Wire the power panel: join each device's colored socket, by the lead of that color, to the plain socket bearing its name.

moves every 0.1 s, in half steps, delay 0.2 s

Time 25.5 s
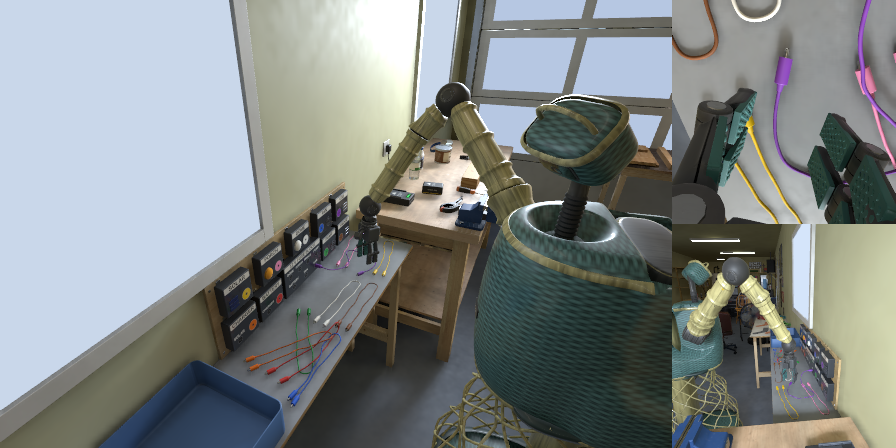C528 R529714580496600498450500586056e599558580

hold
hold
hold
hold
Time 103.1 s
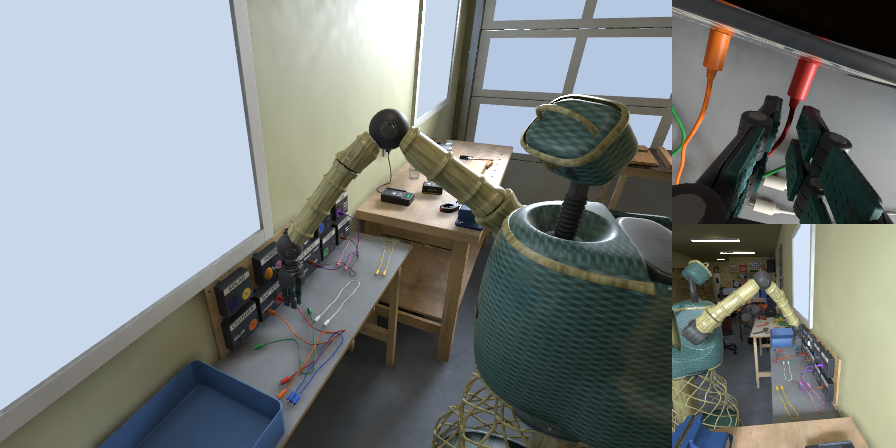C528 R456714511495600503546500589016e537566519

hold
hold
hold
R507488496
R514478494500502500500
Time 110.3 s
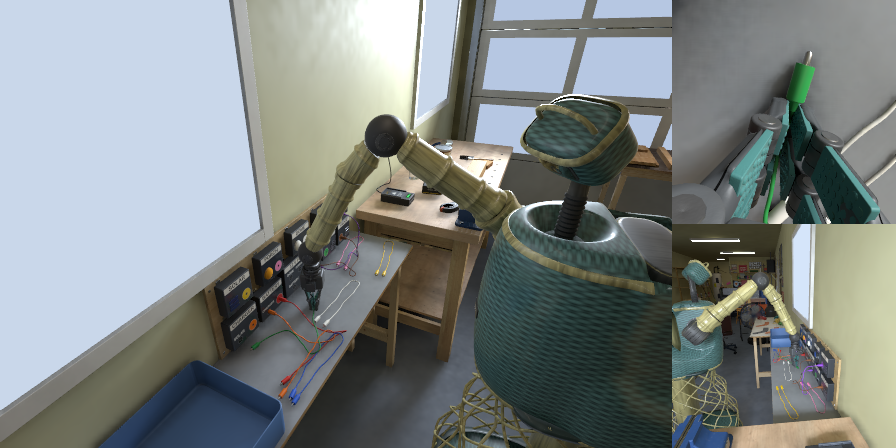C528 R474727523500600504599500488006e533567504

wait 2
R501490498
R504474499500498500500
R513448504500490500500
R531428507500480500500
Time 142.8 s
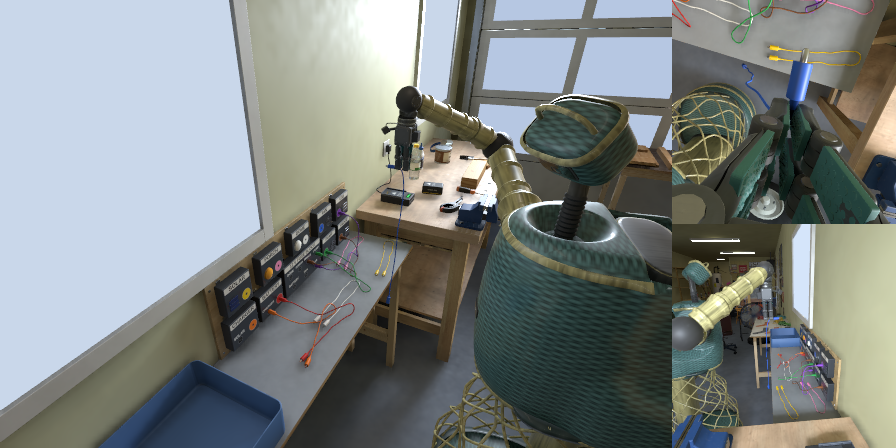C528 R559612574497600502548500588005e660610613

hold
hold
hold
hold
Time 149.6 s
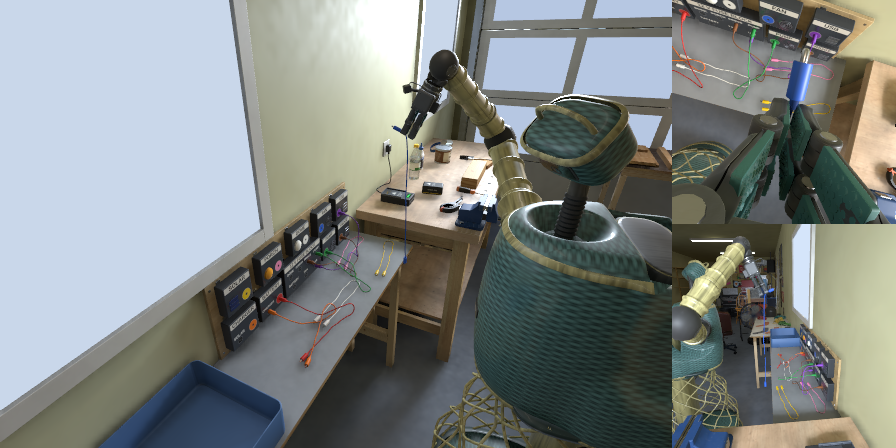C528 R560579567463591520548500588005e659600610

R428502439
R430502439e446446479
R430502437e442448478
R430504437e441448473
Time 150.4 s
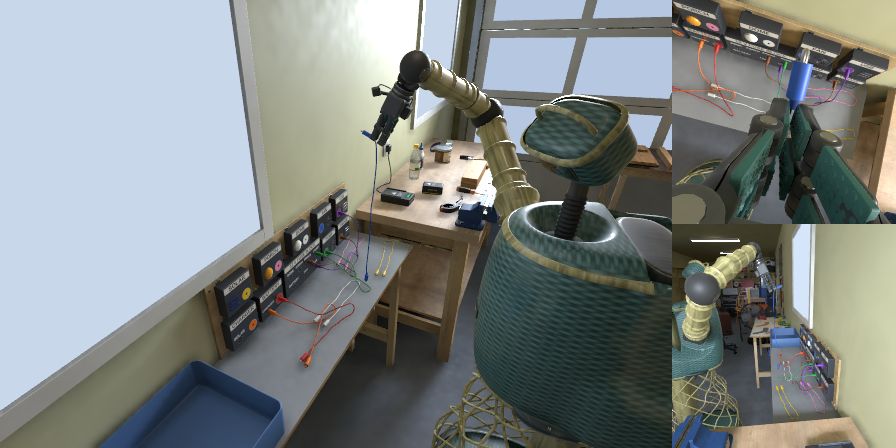C528 R531577540462590521549500587005e637573600

R435520441497500495500e432464467
R447542452492500490500e445474472
R462564467488500482500e457488482
R483578493486500477500e470512502
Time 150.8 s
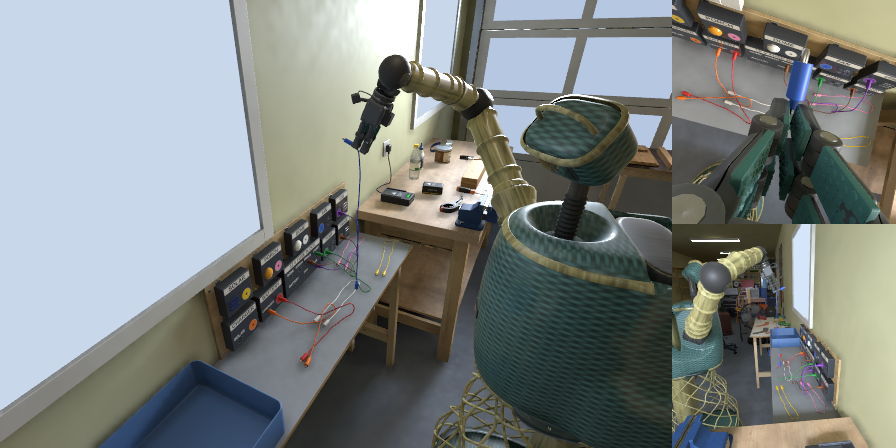C528 R516580527464591520548499588005e622564592

R502584515486500475500e483534522
R514584533486500475500e495546532
R520582541486500475500e503550534
R521576545487500478500e509550536
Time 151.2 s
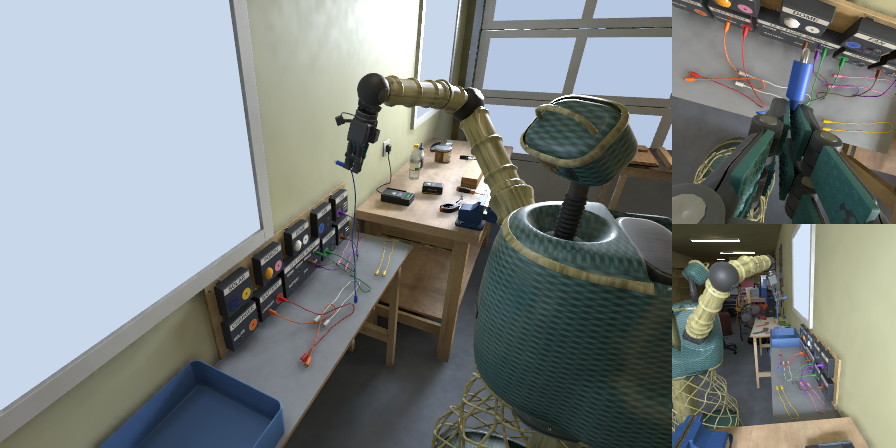C528 R512596525479597512548500588005e615565592

R523574546490500483500e515550535
R525574546494500490500e526552534
R527572547e533552532
R524564542e532546527
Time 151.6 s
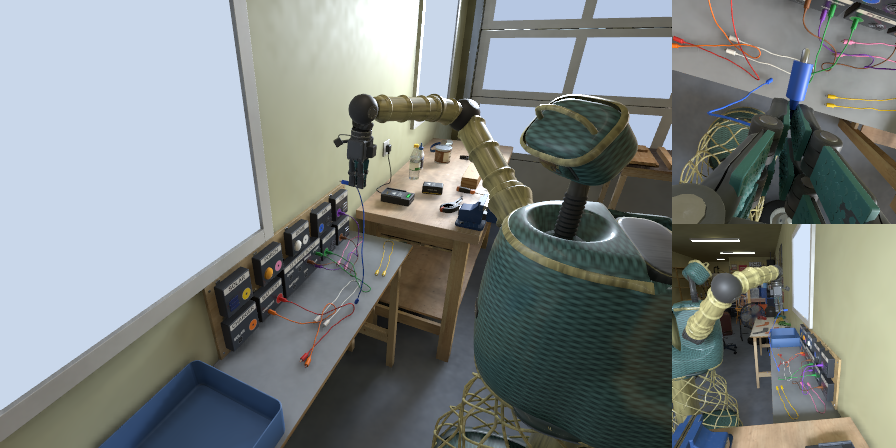C528 R516613534494600503548500588005e617576599

R520554534e529540524
R514538523e520528516
R509522513e511516507
Re505508504
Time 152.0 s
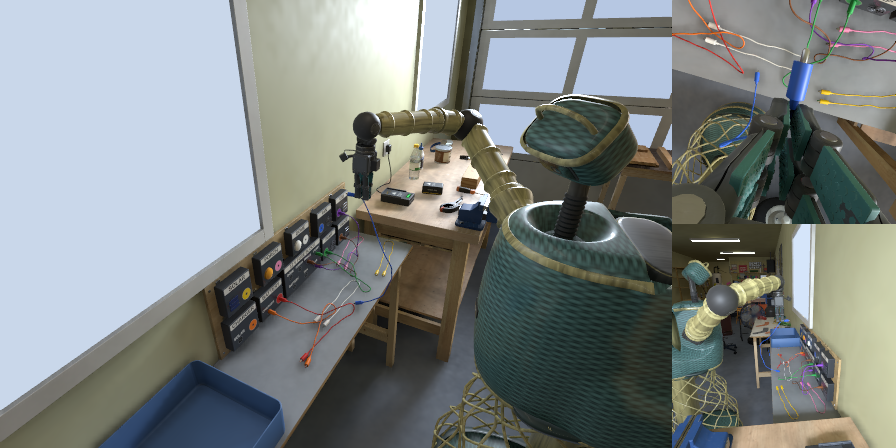C528 R521627544496600502548501588005e624587606

R500502500
hold
hold
R501498498
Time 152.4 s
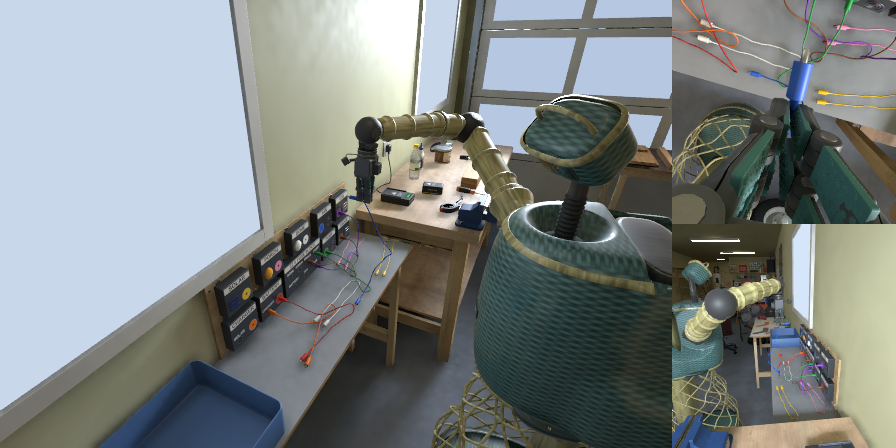C528 R522630545496600502548500588005e626589607

hold
hold
hold
hold
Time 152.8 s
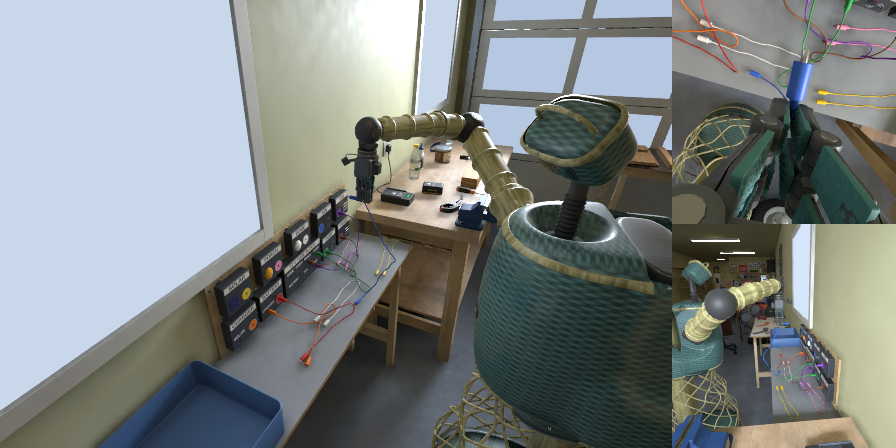C528 R522630545496600502548500588005e626589607

hold
hold
hold
hold
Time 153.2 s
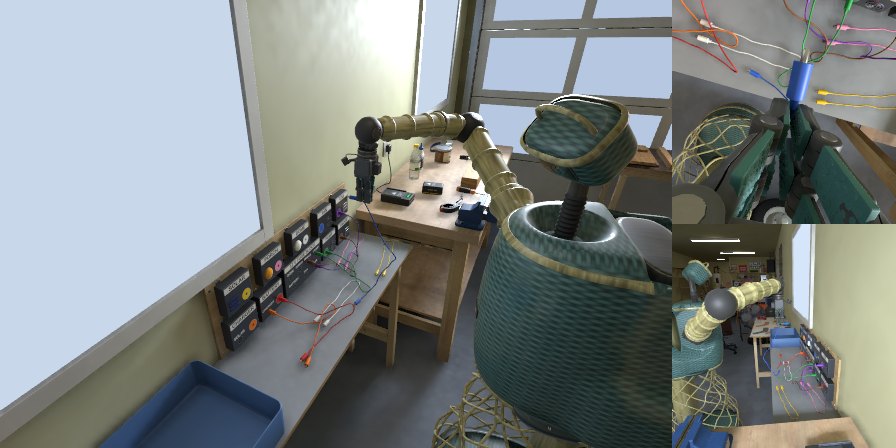C528 R522630545496600502548500588005e626589607

hold
hold
hold
hold
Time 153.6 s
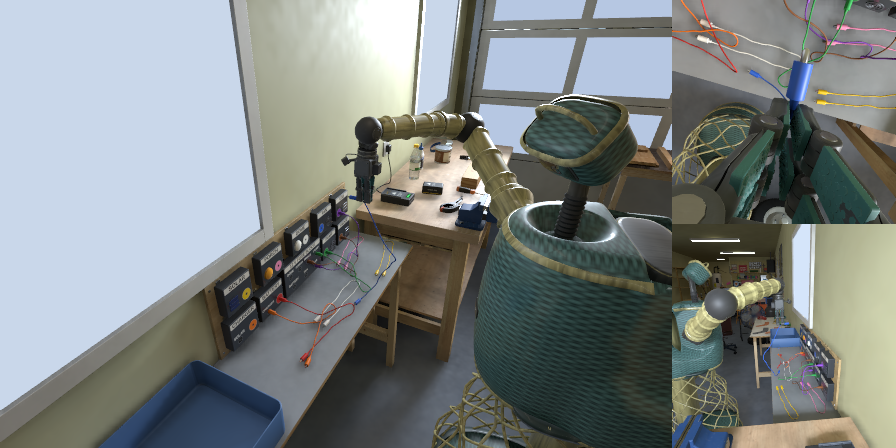C528 R522630545496600502548500588005e626589607

hold
R486500506
R471504515
R444514530
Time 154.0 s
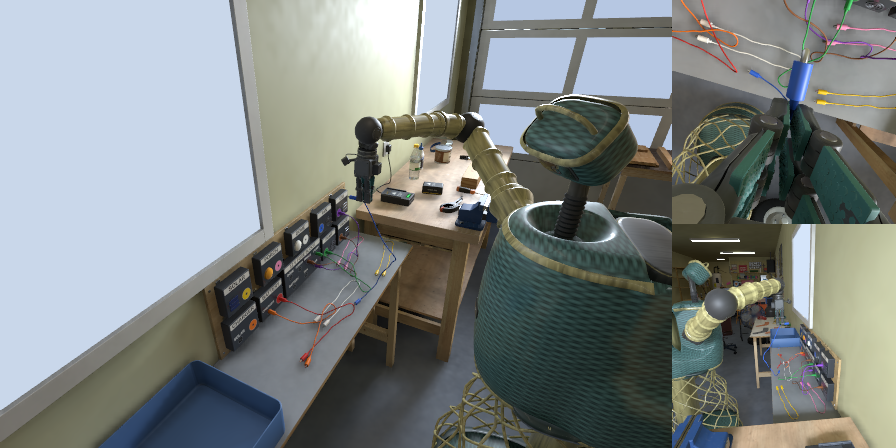C528 R522630546496600502548500588005e626589607

R424526541502502501500e454500494
R419556546e449512496
R427588546501504502500e458526503
R449614542499504502500e473536509
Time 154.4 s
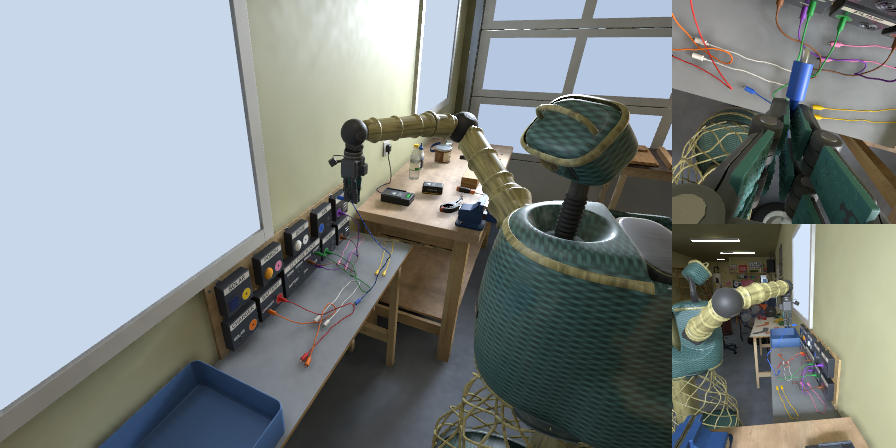C528 R509634553496600502549500587005e619588606

R474624541499504502500e488546515
R499616556501504502500e514554523
R516602571501504502500e534556526
R514592568499504502500e529550523
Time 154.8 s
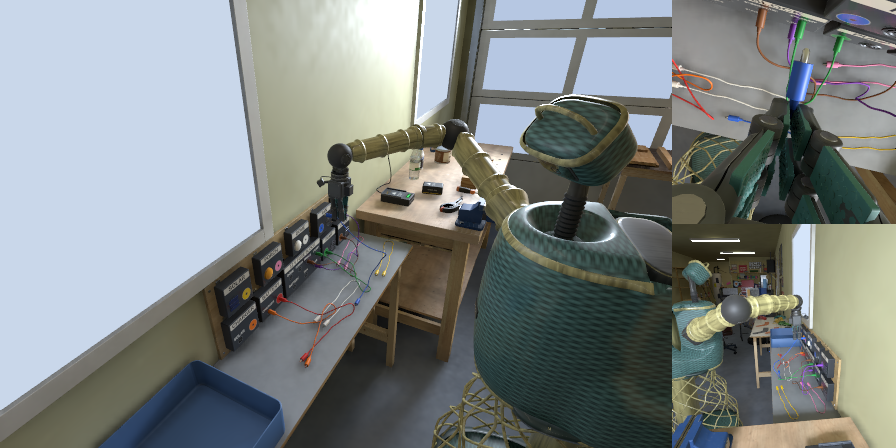C528 R500659563497600502551500586005e612595607

R501580550e511536513
R485556531e493520504
R479528515e485510500
R486504505
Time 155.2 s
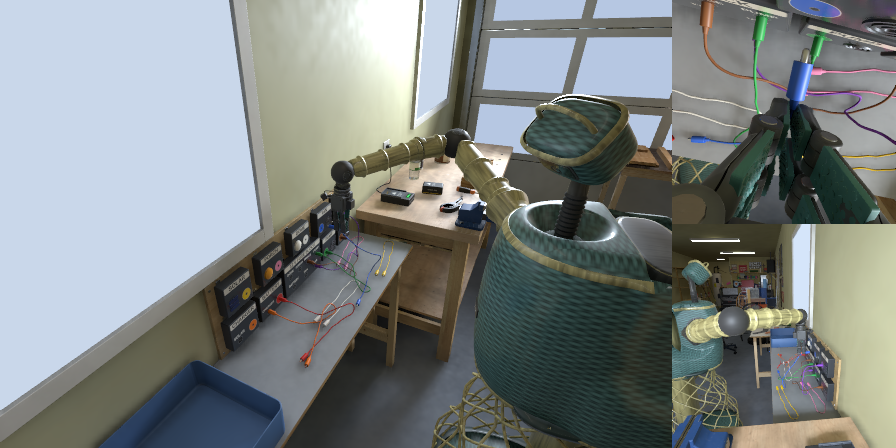C528 R501678576496600502553501585005e617605611

hold
hold
hold
hold
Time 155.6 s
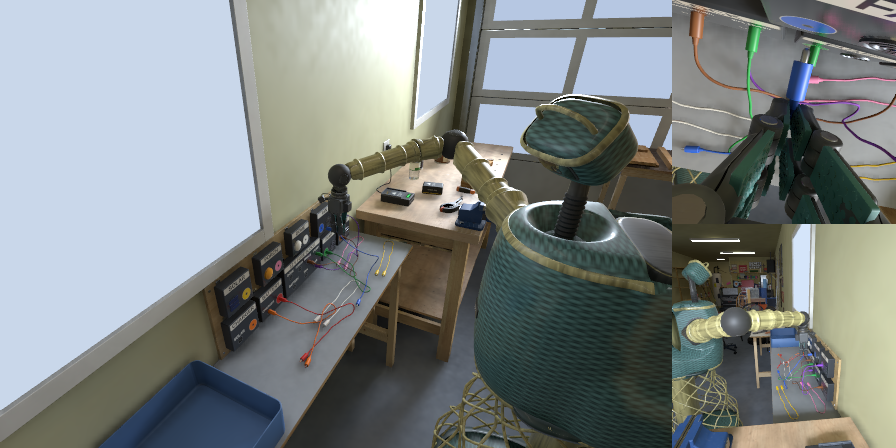C528 R499679577496600502553500585005e615606611

R496500499501502498500
R492502498
R490502497
R490500497
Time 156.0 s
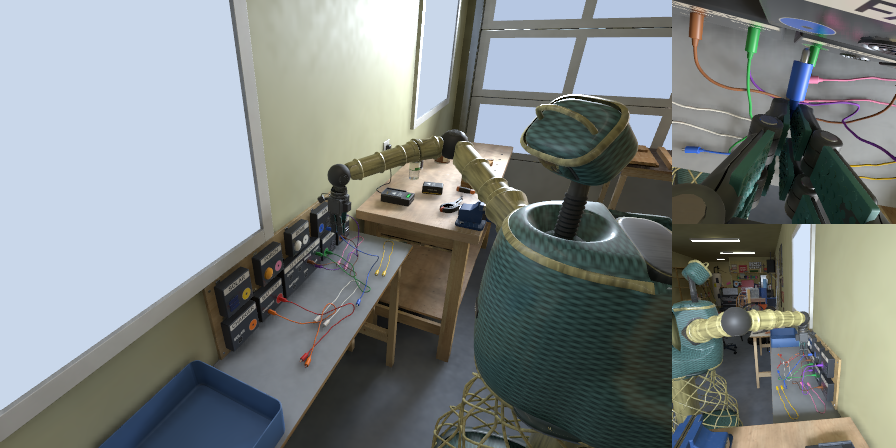C528 R498680577497600502554500584005e614606611

R491498502
R488500505
R488500505
R489498503
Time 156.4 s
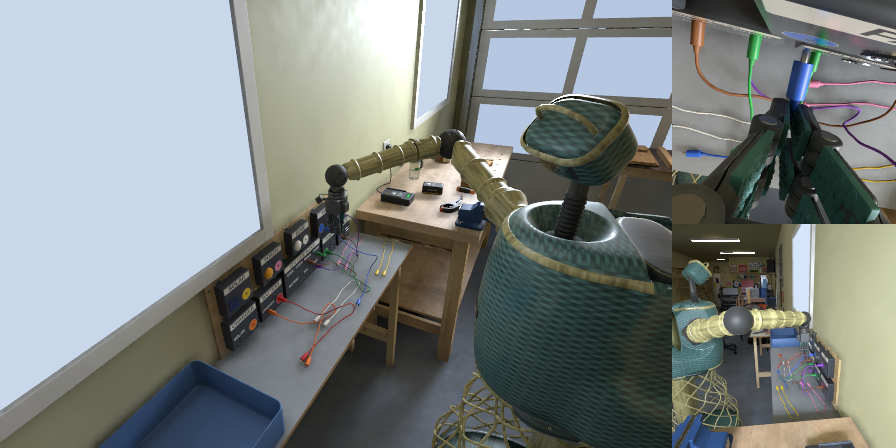C528 R496680578497600502554500584005e612606611

R489498503
R486498505
R486498506501500502500
R484498506503500505500
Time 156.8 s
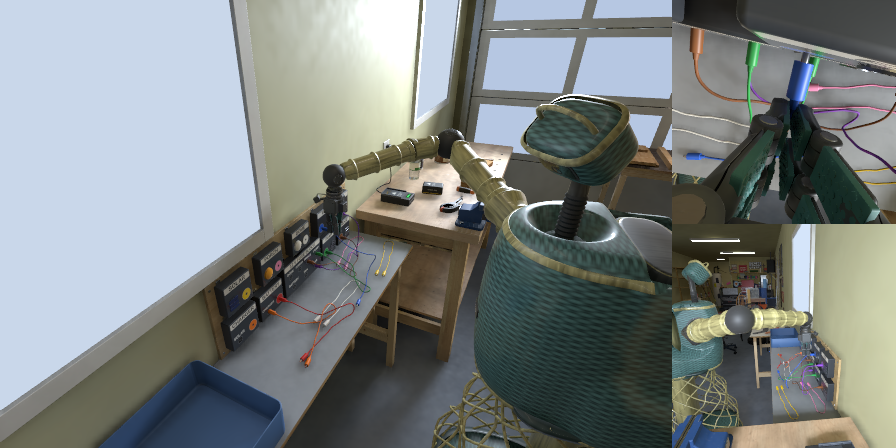C528 R494680579497600502554500584005e610605610

R483498508504500507500
R481498509
R483498508502500507500
hold
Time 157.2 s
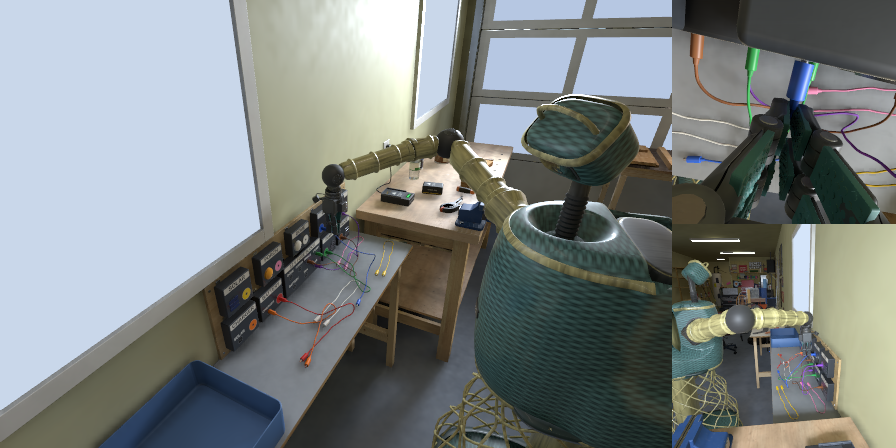C528 R493680579497600502554500584005e609605610

hold
R495498503501498502500
R501498498500498500500
R503498497
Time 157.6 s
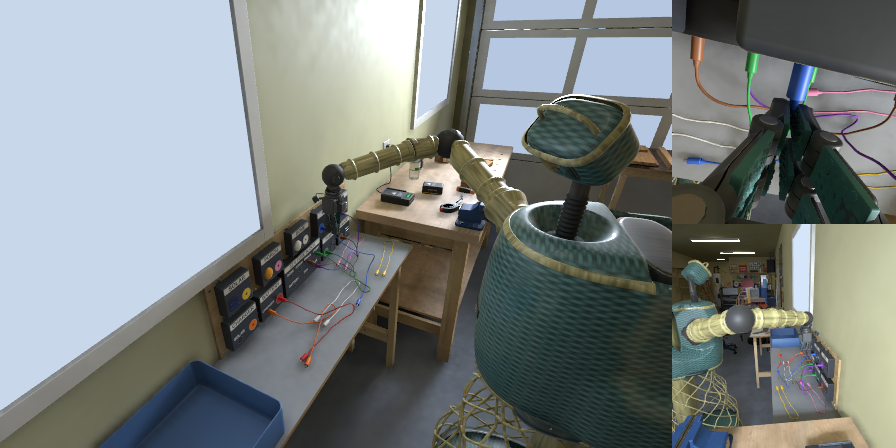C528 R493680579496600502554500584005e609605610

R501500496500500500510
hold
R499498498
hold
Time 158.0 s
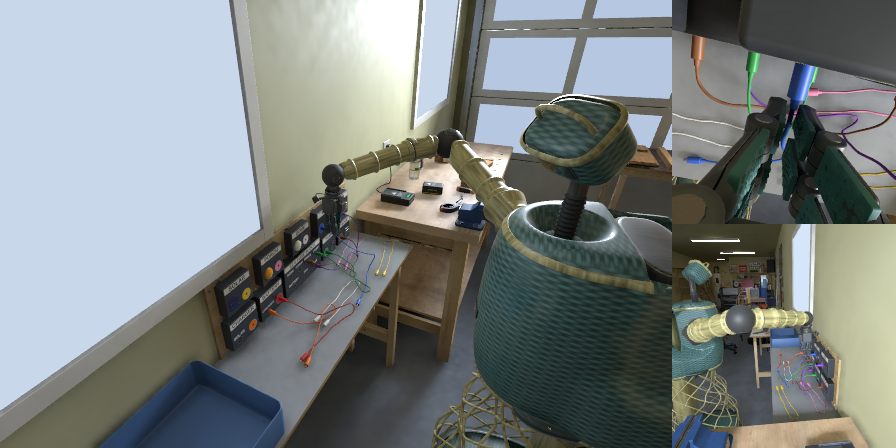C528 R493680579496600502554500584016e610605610

R500500500
hold
hold
hold
R508490494
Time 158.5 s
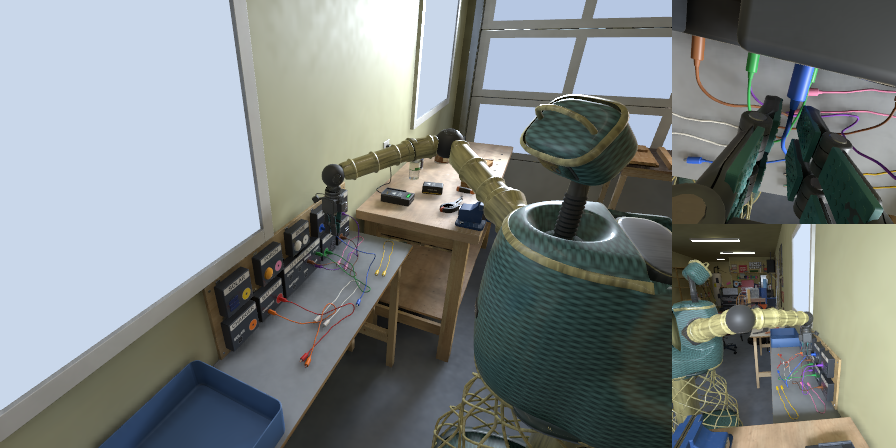C528 R493680579496600502554500584016e610605610

R518482486500496500500e515504504
R539482471500484500500e531508509
R557492458500470500540e542512512
R568512450500454500500e546516513
